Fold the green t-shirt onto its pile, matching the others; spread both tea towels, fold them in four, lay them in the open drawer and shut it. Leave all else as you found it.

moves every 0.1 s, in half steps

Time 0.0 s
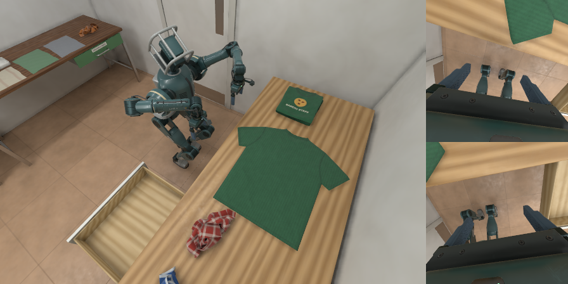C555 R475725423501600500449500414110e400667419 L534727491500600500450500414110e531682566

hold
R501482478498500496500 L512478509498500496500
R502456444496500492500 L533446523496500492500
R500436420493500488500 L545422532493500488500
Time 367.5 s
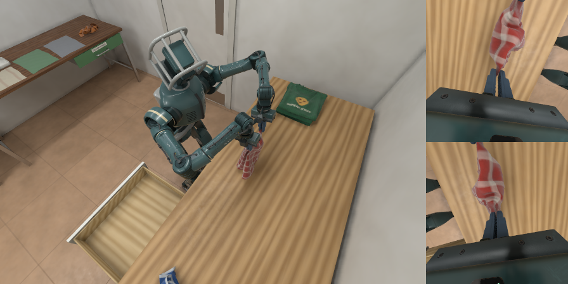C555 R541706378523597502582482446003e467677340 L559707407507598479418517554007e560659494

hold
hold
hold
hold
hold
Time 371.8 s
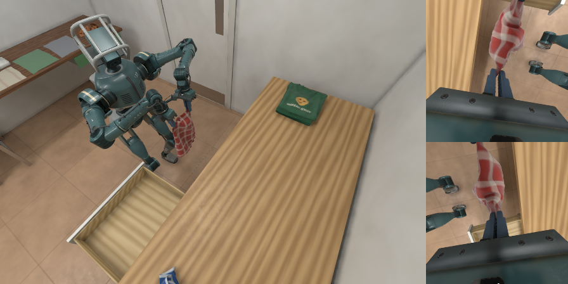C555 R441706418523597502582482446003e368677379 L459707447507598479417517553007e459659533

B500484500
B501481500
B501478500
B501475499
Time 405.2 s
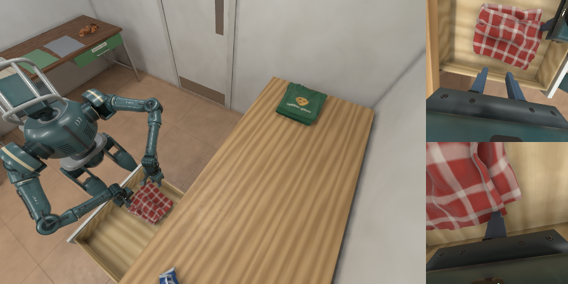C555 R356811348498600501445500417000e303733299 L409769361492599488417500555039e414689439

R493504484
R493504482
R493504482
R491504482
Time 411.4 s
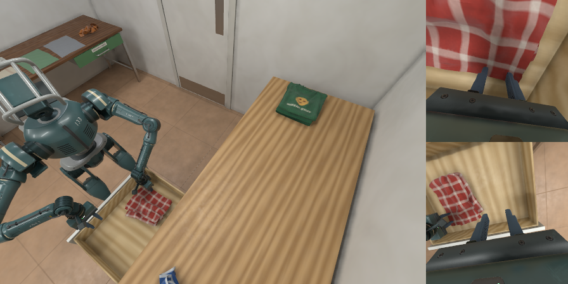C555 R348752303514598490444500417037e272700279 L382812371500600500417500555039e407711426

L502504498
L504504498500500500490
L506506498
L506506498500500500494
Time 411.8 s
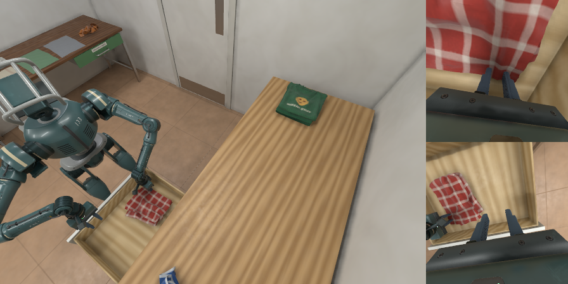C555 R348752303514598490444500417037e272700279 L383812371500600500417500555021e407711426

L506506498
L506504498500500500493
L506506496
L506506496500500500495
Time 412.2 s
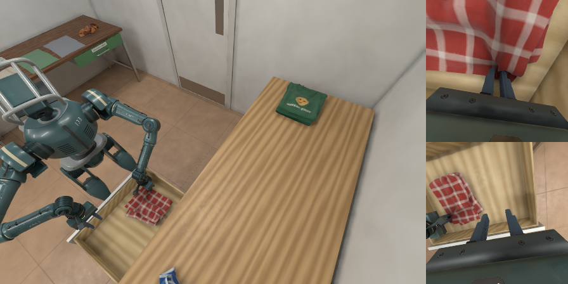C555 R348752303514598490444500417037e272700279 L383812370500600500417500555009e407711426

L506506498
L506506498
L508506498
hold
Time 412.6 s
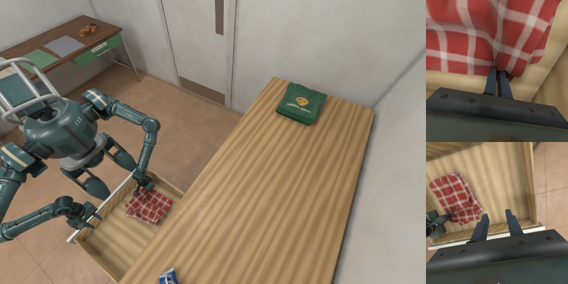C555 R348752303514598490444500417037e272700279 L384812369500600500417500556007e407711425

hold
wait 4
L502500500
L502498500
L498488492500500500495
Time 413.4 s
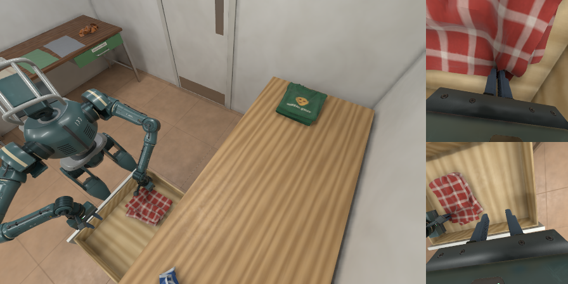C555 R348752303514598490444500417037e272700279 L385812369500600500417500556005e407711425

L489476484
L485466477
L485466477
L487466477
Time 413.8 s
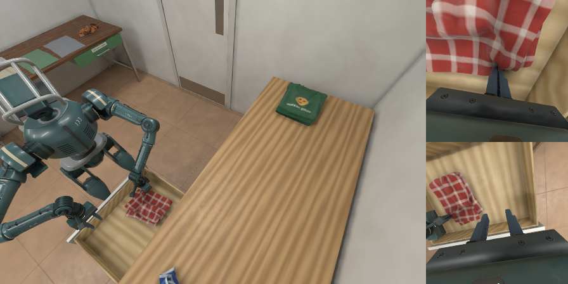C555 R348752303514598490444500417037e272700279 L382805365500600500417500556002e407708423

L485466479
L485466477
L487470481
L491480486
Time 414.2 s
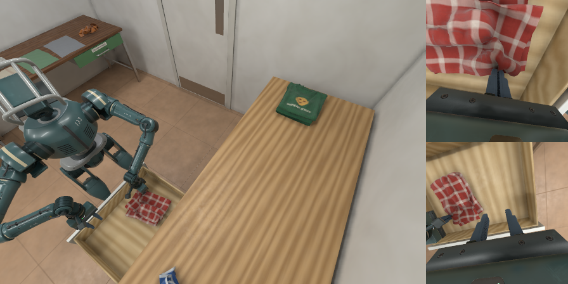C555 R348752303514598490444500417037e272700279 L379798360500600500417500556002e406705420

hold
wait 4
L500502500
hold
hold
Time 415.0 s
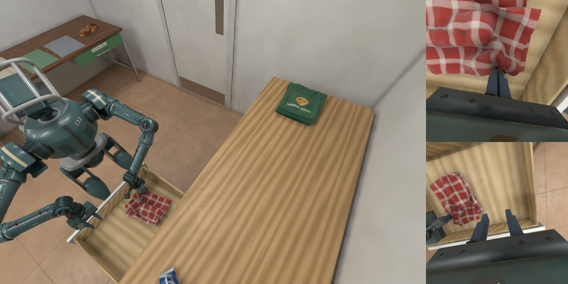C555 R348752303514598490444500417037e272700279 L379798360500600500417500556002e406705420

hold
L499496488502496504500
L499492476504492506500
L499490468506492508500
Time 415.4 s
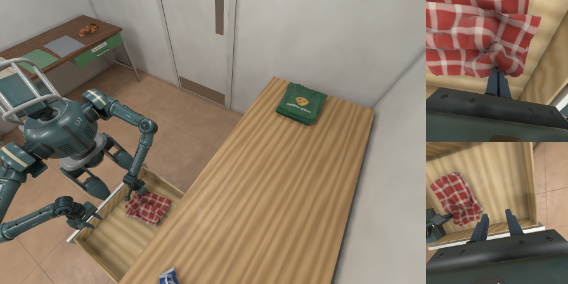C555 R348752303514598490444500417037e272700279 L379797358498600501415497553002e405706418

L499490468504492508500
L499488466504490508500
L499488466504490508500e485500475
L499488468504490508500e485500475
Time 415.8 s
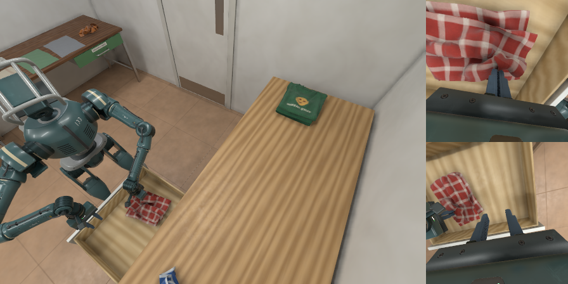C555 R348752303514598490444500417037e272700279 L379795350491599505412490547002e402707413

L499490468504490508500e483504475
L499500474504492510500
L499510480505494512500
L497516484507496514500
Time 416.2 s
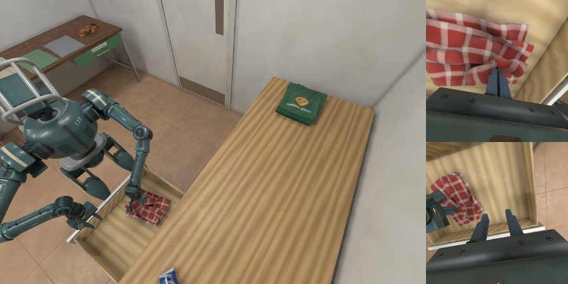C555 R348752303514598490444500417037e272699279 L379795345483598508411481541002e399709409

L497516488507496514500
L496514506505496514500
L497510526505496512500
L498508538505496512500
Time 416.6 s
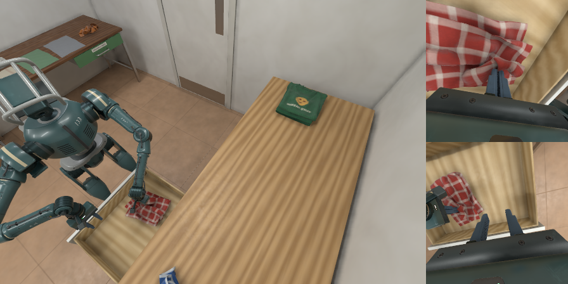C555 R348752303514598490444500417037e272699279 L378798347474596511412472538002e397713408

L498508538505496512500
L500508538507496512500
L500508536507498512500
L503510534
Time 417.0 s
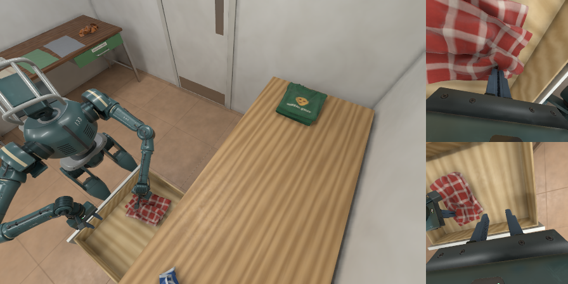C555 R348752303514598490444500417037e272699279 L378799354467593514413464535002e400715414

L505514532
L507516530e513498521
L509516530
L511516518498500492500
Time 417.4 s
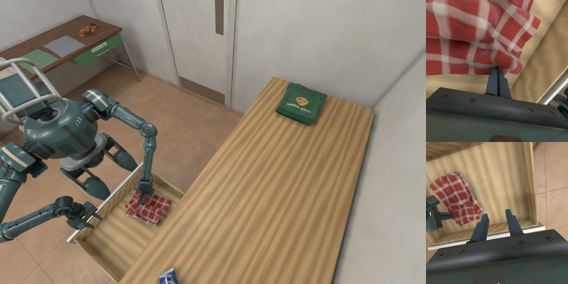C555 R348752303514598490444500417037e272700279 L379803361466593514414463535002e403716419

L512520507493500484500
L512520501491500478500
L512520501491500478500
L508512500493500486500
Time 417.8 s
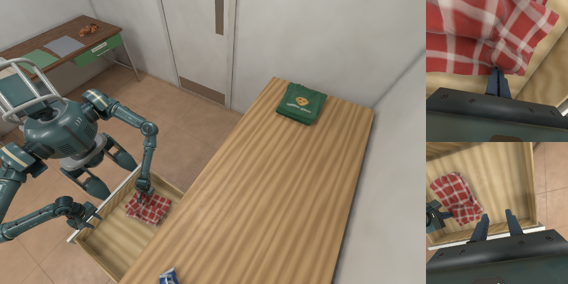C555 R348752303514598490444500417037e272700279 L381807362480598509410478537002e404715421

hold
hold
hold
L494510504495498486500
L486518509491498474513
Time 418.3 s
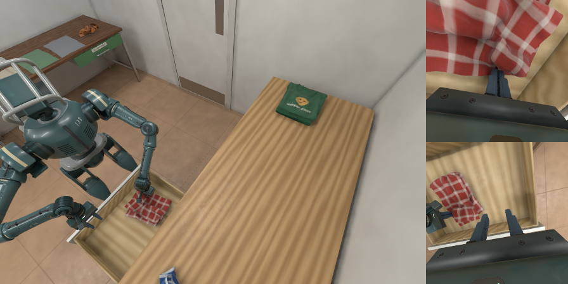C555 R348752303514598490444500417037e272700279 L382808362484598507409482537002e404714421

L482514511493498480500
L484506507498500492525
L488502505
L484500507500500500522
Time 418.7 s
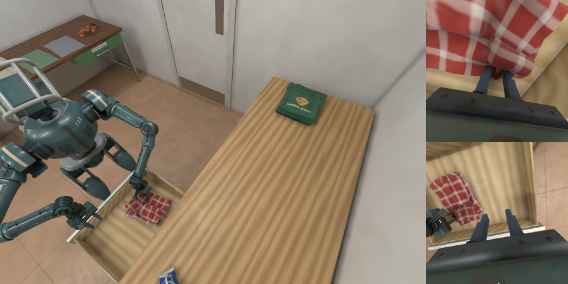C555 R348752303514598490444500417037e272700279 L378810363493600504407492537031e404714421

L482500507e500494498
L482500507500500500515
L486498505
L494494504
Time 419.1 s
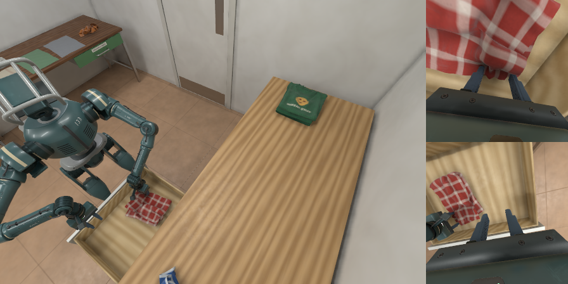C555 R348752303514598490444500417037e272699279 L375810365493600503407492537055e404713420

L500474500
L502456498
L504446498
L506444496
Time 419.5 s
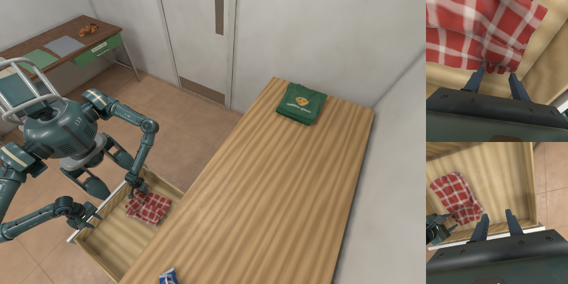C555 R348752303514598490444500417037e272699279 L375803365493600503407492537055e406709422

L512444495500504500500
L518444493498508498500e512458507
L522444493498510496500
L522444495500510496500
